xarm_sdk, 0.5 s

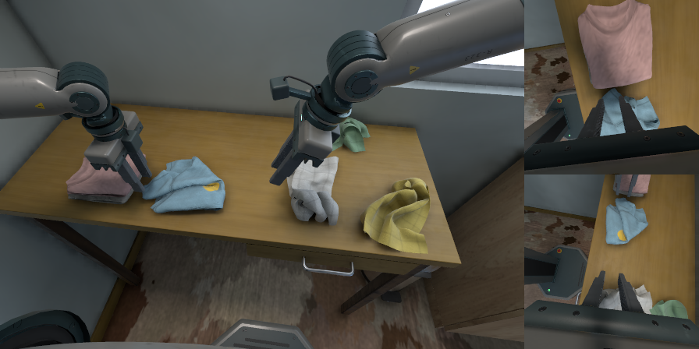R 460 18 986, 0 36 -93, 100 1 1, 31. L 463 352 896, 0 0 -100, 100 0 0, 35. Base. Head 7 53. Camera 129 11 1413, 60 7 -80, 12 -99 0
right.set_servo_cartesian([460.3, 18.0, 986.4, 179.7, -21.1, 90.9])
right.set_gripper_position(204)
left.set_servo_cartesian([462.8, 352.1, 896.4, -179.9, 0.0, 89.8])
left.set_gripper_position(229)
base.move(0.0, 0.0, 0.0)
head.move(7.0, 52.7)

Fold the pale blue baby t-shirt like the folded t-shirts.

right.set_servo_cartesian([435.1, 68.8, 977.4, 180.2, -25.1, 90.1])
left.set_servo_cartesian([461.5, 353.1, 877.1, -180.0, 0.0, 89.8])
base.move(-0.1, -0.2, 0.0)
head.move(6.9, 52.6)
